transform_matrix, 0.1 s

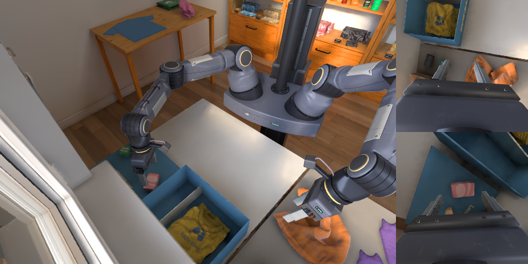R 684 -238 98, 8 4 -100, 91 40 9, 94. L 617 246 201, 16 -45 -88, -96 11 -24, 60. Base. Camera 977 216 814, -55 -41 -72, -54 84 -6
right matrix: -0.405 0.911 0.078 0.684 0.914 0.402 0.042 -0.238 0.007 0.089 -0.996 0.098; gripper: 0.094
left matrix: -0.206 -0.965 0.164 0.617 -0.886 0.113 -0.449 0.246 0.415 -0.238 -0.878 0.201; gripper: 0.060
base: 0.000 0.000 0.000

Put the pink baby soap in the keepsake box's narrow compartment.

right matrix: -0.397 0.915 0.069 0.685 0.918 0.395 0.032 -0.238 0.003 0.076 -0.997 0.086
